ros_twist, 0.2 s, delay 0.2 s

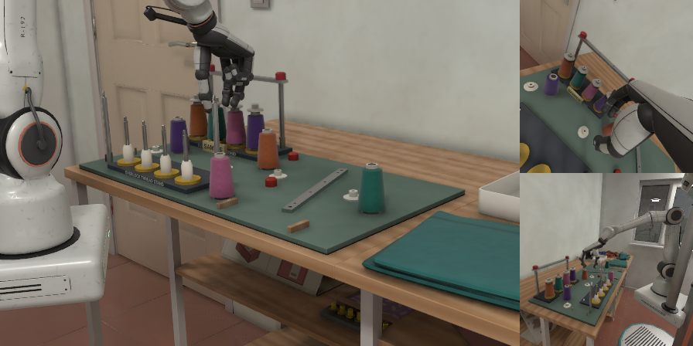R 444 421 177, -2 1 -100, 69 72 -1, 57, tips 21 27 176, 34 106 178, 9 105 178, -14 57 94, -30 55 85. Base. Camera 281 -1173 466, 15 95 -28, 99 -17 -3

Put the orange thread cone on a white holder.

twist: {linear: {x: 0.196, y: -0.064, z: -0.032}, angular: {x: 0.02, y: -0.01, z: -0.53}}
gripper: {position: 0.057}
thumb: {thumb_x: 0.000, thumb_y: 0.000, thumb_z: 0.000}
index: {index_x: 0.000, index_y: 0.000, index_z: 0.000}
middle: {middle_x: 0.000, middle_y: 0.000, middle_z: 0.000}
ring: {ring_x: 0.000, ring_y: 0.000, ring_z: 0.000}
little: {little_x: 0.000, little_y: 0.000, little_z: 0.000}
cmd_vel: {linear: {x: 0.000, y: 0.000}, angular: {z: 0.00}}
